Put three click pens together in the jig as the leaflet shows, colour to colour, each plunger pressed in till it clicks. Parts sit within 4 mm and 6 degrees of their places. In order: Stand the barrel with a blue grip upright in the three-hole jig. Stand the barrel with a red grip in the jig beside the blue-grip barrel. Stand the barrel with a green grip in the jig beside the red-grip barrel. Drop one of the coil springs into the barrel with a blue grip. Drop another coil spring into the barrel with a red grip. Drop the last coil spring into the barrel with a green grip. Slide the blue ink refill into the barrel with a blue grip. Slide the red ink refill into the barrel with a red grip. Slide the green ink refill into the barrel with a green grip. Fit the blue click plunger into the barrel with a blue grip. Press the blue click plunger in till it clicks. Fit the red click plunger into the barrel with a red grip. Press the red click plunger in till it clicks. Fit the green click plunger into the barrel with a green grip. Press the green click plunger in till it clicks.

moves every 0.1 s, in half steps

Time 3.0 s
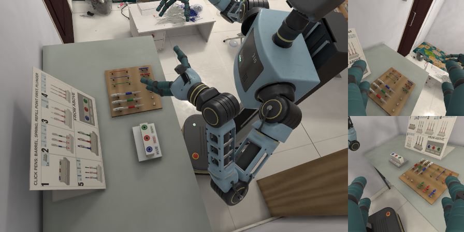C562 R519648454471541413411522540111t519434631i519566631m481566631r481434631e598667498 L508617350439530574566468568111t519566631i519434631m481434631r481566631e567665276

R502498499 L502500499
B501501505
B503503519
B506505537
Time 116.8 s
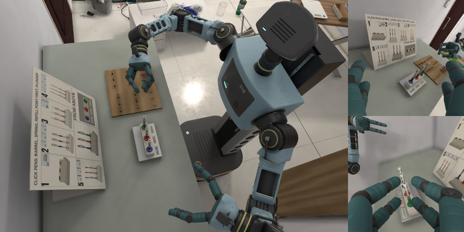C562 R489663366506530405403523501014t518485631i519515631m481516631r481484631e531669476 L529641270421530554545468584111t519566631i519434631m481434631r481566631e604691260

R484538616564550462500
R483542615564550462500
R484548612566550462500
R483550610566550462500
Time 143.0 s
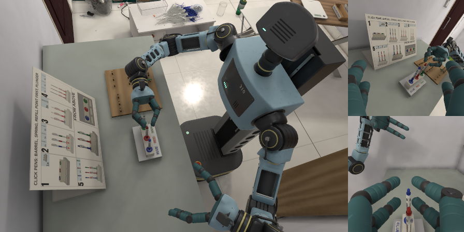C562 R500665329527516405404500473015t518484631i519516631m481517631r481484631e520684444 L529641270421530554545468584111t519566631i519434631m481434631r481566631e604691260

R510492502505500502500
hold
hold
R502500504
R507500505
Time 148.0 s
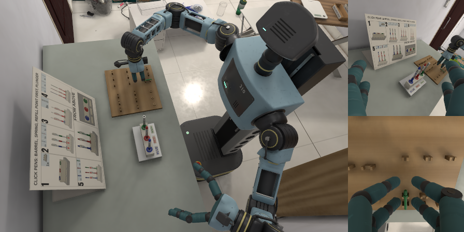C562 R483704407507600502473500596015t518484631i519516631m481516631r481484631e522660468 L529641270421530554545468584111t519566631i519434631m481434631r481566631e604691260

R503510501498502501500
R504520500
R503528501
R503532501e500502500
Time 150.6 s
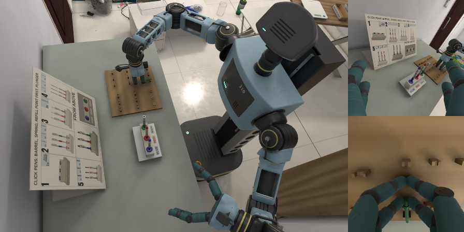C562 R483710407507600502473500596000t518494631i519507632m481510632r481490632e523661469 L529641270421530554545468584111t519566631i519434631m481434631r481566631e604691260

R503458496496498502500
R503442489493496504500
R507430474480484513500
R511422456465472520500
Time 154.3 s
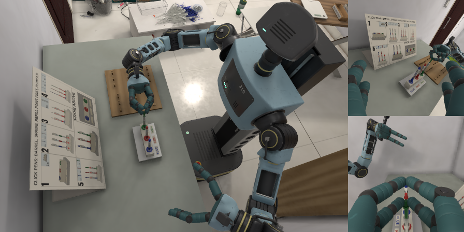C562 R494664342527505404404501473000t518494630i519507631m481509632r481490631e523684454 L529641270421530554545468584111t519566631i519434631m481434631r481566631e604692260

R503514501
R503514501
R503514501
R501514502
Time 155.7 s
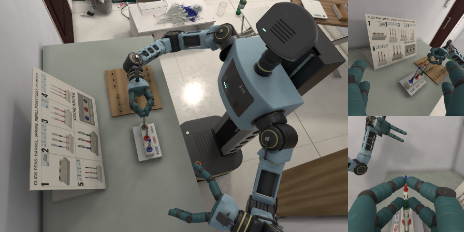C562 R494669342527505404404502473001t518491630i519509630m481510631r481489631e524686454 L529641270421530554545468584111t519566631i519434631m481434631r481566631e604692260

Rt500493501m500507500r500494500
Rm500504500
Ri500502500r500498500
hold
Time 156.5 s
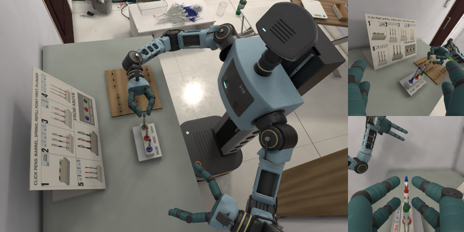C562 R495667341527510404404501472015t518484631i519516631m481516631r481484631e523684453 L529641270421530554545468584111t519566631i519434631m481434631r481566631e604692260

R519478502514500506500
R514488502509500504500
hold
hold
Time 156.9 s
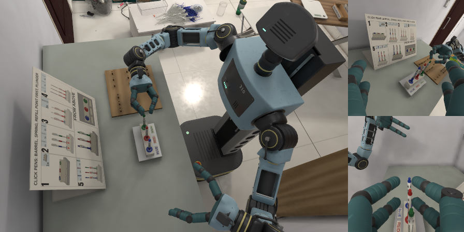C562 R497665341527517405404500473015t518484631i519516631m481516631r481484631e521680455 L529641270421530554545468584111t519566631i519434631m481434631r481566631e604692260

hold
R509502504
R514504506
R514508506
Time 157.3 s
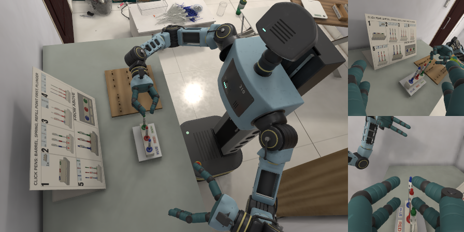C562 R498665342527517405404500473015t518484631i519516631m481516631r481484631e521680455 L529641270421530554545468584111t519566631i519434631m481434631r481566631e604692260

R510510506
R506512503
R504512503
R503512501
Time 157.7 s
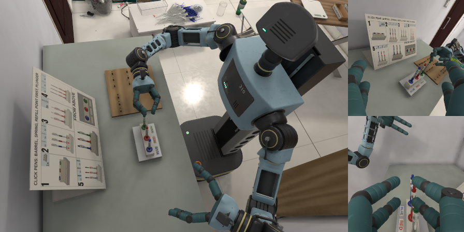C562 R499667342527517405404500473015t518484631i519516631m481516631r481484631e522681456 L529641270421530554545468584111t519566631i519434631m481434631r481566631e604691260

R501514502
R501516502
R499518503502500499500
R498516501
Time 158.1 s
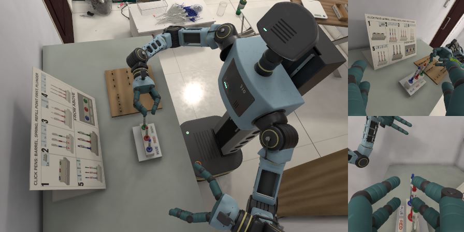C562 R499668342527516405404498473015t518484631i519516631m481516631r481484631e523682456 L529641270421530554545468584111t519566631i519434631m481434631r481566631e604691260

Rm500500501
R500516500
hold
Rm500501501
hold
R500512500
R500506500
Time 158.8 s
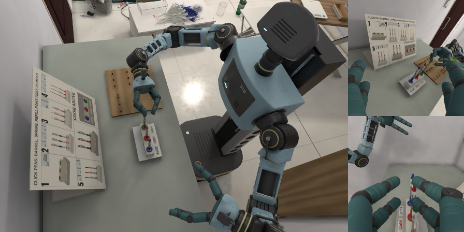C562 R499668342527516405404498473015t518484631i519516631m481516631r481484631e523682456 L529641270421530554545468584111t519566631i519434631m481434631r481566631e604692260

R500498500
R500492500
R501484502
R501480502m500501500
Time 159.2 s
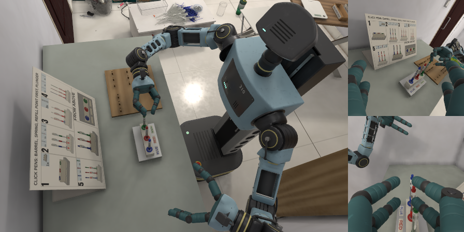C562 R499667342527517405404499473015t518484631i519516631m481516632r481484631e522681456 L528641270421530554545468584111t519566631i519434631m481434631r481566631e604692260

R504480503
hold
Rm500500499
R501498502
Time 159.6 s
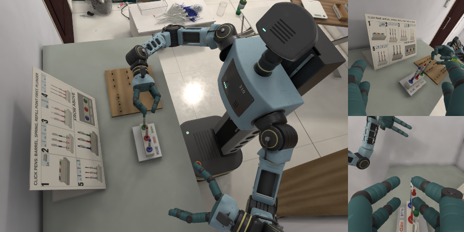C562 R499664342527517405404500473015t518484631i519516631m481517631r481484631e522680456 L529641270421530554545468584111t519566631i519434631m481434631r481566631e604691260

hold
hold
R501494511502502499500t500494500i500506500m500505500r500494500
R503486523504506500500t500482500i500518500m500517501r500483500
R505474545513516503500t500479500i500521500m500521501r500479500e511458551
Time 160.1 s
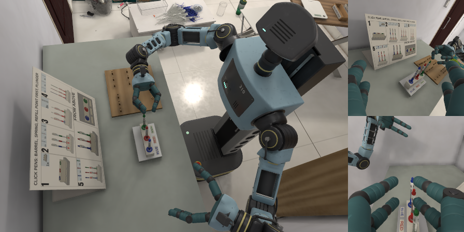C562 R499664343526518405403500474026t518478632i519521631m481521631r481479631e522679457 L529641270421530554545468584111t519566631i519434631m481434631r481566631e604691260

R506464564523526501500i500517500m500517500
R509454588534538500500
R511450600539546502500
R511454600539546502500
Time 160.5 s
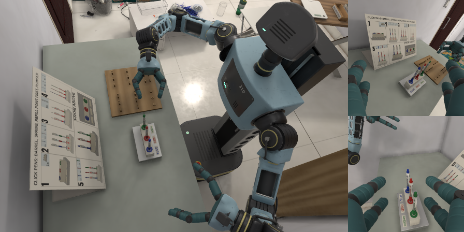C562 R499657356506535406400502494058t518462631i519537631m481537631r481463631e527666472 L529641270421530554545468583111t519566631i519434631m481434631r481566631e604692260

R509462588534542500500
R505476567524528499500
R503488546515516499500
R504496525
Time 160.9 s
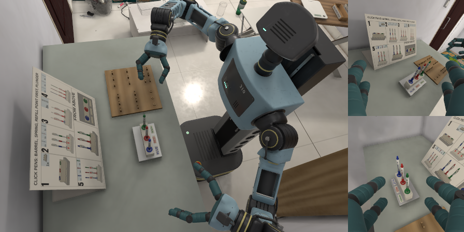C562 R499652369488549414401500514059t518462631i519538631m481538631r481462631e533657481 L529641270421530554545468584111t519566631i519434631m481434631r481566631e604691260

R502498512503502501500
hold
hold
hold
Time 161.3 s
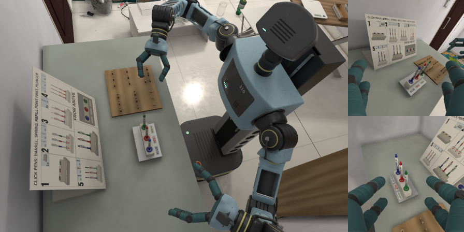C562 R499652371487550414401500515059t518462631i519538631m481538631r481462631e534656482 L529641270421530554545468584111t519566631i519434631m481434631r481566631e604691260

hold
hold
hold
hold
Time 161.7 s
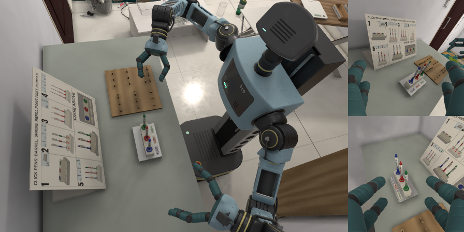C562 R499652371487550414401500515059t518462631i519538631m481538631r481462631e534656482 L529641270421530554545468584111t519566631i519434631m481434631r481566631e604691260

hold
hold
hold
hold
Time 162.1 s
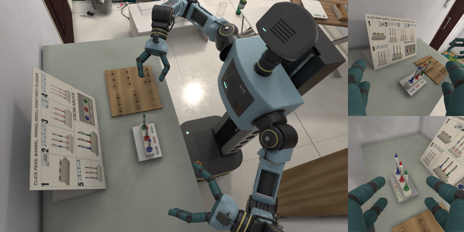C562 R499652371487550414401500515059t518462631i519538631m481538631r481462631e534656482 L529641270421530554545468584111t519566631i519434631m481434631r481566631e604691260

done
